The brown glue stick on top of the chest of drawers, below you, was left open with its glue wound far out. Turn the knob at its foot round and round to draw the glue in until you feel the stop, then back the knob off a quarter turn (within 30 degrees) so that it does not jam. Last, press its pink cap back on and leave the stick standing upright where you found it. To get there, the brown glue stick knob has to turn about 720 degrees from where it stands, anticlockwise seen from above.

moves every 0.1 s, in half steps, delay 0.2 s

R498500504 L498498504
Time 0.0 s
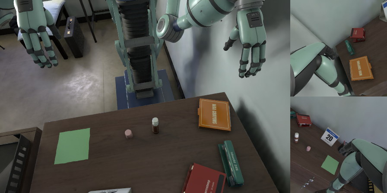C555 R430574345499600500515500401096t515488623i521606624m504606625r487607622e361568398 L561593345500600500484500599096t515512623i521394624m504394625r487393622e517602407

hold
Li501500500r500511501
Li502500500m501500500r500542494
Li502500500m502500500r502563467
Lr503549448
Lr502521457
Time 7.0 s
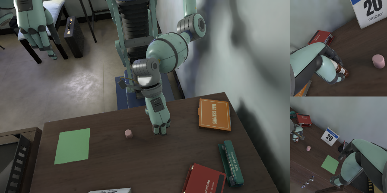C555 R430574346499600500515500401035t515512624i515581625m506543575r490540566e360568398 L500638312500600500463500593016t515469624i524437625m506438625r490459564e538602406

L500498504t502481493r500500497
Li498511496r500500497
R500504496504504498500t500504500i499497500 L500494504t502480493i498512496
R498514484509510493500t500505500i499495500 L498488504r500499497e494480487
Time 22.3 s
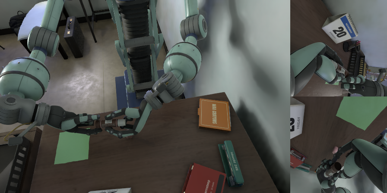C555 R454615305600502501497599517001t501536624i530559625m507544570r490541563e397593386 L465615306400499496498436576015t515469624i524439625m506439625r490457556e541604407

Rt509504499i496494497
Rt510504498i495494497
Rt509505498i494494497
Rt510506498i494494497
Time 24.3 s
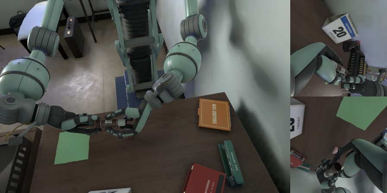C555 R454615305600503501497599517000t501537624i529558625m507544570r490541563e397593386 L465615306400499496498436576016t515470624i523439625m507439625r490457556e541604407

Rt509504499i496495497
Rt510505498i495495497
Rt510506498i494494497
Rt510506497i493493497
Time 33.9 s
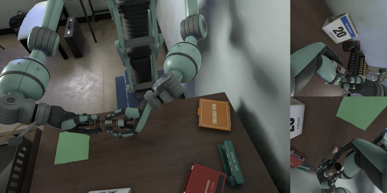C555 R454615305600502501497599517001t500535624i530559625m507544570r490541563e397593386 L465615306400499496498436576016t515469624i524438625m506439625r490457556e541604407

Rt508504500i495494498
Rt509504499i495494498
Rt510505498i495494497
Rt511506498i494494497
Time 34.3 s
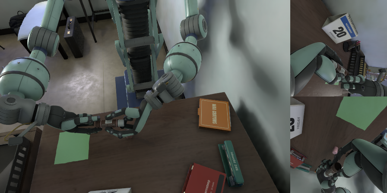C555 R454615305600503501497599517002t503534624i527559625m507544570r490541563e397593386 L465615306400499496498436576016t515469624i524438625m506439625r490457556e541604407

Rt511507497i494494497
Rt510508497i493493497
Rt509509497
Rt507510497
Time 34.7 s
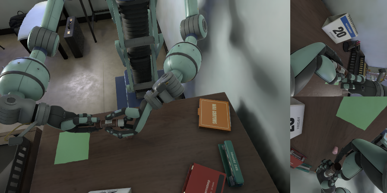C555 R454615305600503501497599517008t511530624i520563625m507544570r490541563e397593386 L465615306400499496498436576016t515469624i524438625m506439625r490457556e541604407

Rt503499500i498502500
Rt503496500i498505500
Rt502496500i499505500 Lt500480494m500508497
Rt497497500i504503500
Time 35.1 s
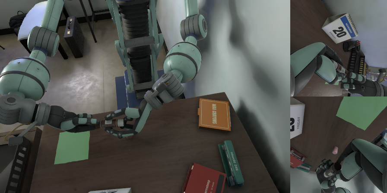C555 R454615305600503501497599517011t514528624i515565625m507544570r490541563e397593386 L465615306400499496497435576016t516469624i524438625m506439625r490457556e541604407

Rt489501500i510499500
Rt485505500i514494500
Rt486508500i512492500
Rt494508500i505492500
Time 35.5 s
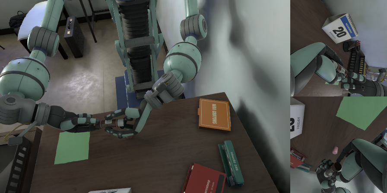C555 R454615305600502501497599517015t508526624i522568625m507544570r490541563e397593386 L465615306400499496498436576016t515469624i524438625m507439625r490457556e541604407

Rt503510499i498491498
Rt508510499i494490498
Rt509506499i495493498
hold
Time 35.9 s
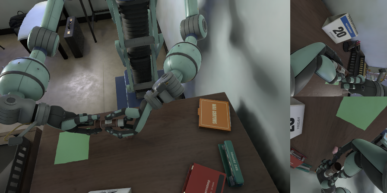C555 R454615305600502501497599517000t501536624i529558625m507544570r490541563e397593386 L465615306400499496498436576016t515469624i524438625m507439625r490457556e541604407

Rt508504499i495494497
Rt509504499i494494497
Rt511505498i494495497
Rt512505498i494494497
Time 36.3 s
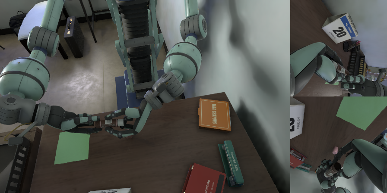C555 R454615305600503501497599517002t503535623i527559625m507544570r490541563e397593386 L465615306400499496498435576016t516470624i524438625m507439625r490457556e541604407

Rt513506498i494494497 Lt498479493m499507497
Rt513507498i495493498
Ri497493498
Rt507507498 Lt497480493i498514495
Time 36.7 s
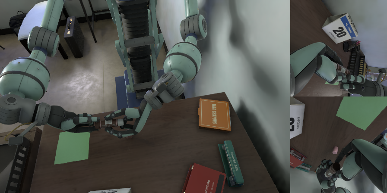C555 R454615306600503501497599517005t508532623i519561624m507544570r490541563e397593387 L465615305400499496497435576016t518469624i524437626m506439625r490457556e541603407

Rt506502499i499499499
Rt506495500i499506500
Rt506492501i499508501
Ri499506501
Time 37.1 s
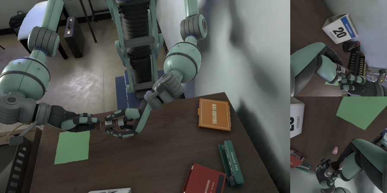C555 R454615306600503501497599517006t511532623i516561624m507544570r490541563e397593387 L465615305400499495497435576015t517469624i524437625m506439625r490457556e541603407

Rt501497500
Rt499499500i500501500
Lt503481494i498512496m500510496
Rt500500501
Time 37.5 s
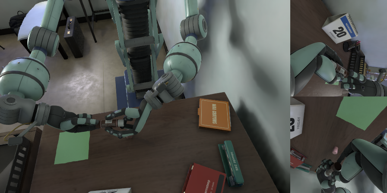C555 R454615305600503501497599517016t516525623i515568625m507544570r490541563e397593386 L465615306400499496498436576015t512468624i524438625m506438625r490457556e541604407

Rm500499503r500499502
Rt500500501m500499504r500499503
hold
Rt500504500i500497500
Rt500506500i500496500r500500501
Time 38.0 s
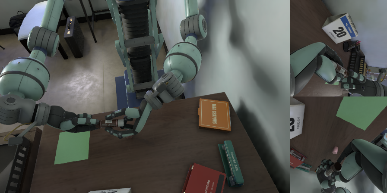C555 R454615305600502501497599517017t516524625i515569625m507543573r490540565e397593386 L465615306400499496498436576015t513469624i524439625m506438625r490457556e541604407

Ri500496500 Lt504481493
Rt499501500
Rt500510497i501490498m499500499r500500499
Rt502521492i503481493m500500497r500500497
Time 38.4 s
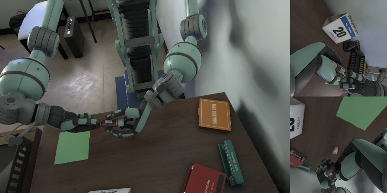C555 R454615305600502501497599517011t516529625i515566625m507543574r490540566e397593386 L465615306400499496498436576015t513469624i524439625m506438625r490457556e541604407

R501498506494500501500t502525490i504477491 L501496506502500500500
R499498506484500500500t502522492i504479492m500500497r500500497 L501496506508500501500
R498498504466500500500t502523492i503478492m500500497r500500497 L501496506514500500500t504480494i497512496
R498496502450500500500m500500497r500500497 L501494506520502502500
